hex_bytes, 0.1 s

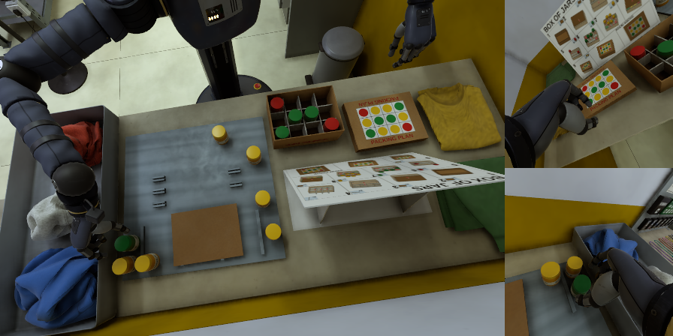R -412 633 -23, 25 94 -23, -61 -3 -79, 43, tips 15 7 125, 15 86 125, 7 44 74, -10 40 66, -22 39 60. L 383 580 495, 0 100 0, -16 0 99, 13, tips 15 -27 124, 15 -66 125, 7 -44 74, -10 -40 66, -22 -39 59. Base. Camera 733, -5 96 28, 100 6 0

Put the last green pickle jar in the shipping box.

7E080185A8008008009EA8018678007FF79A800800800800800800800800800800800800800800800800DDD800800800800800800800800800800800800800800800800800800
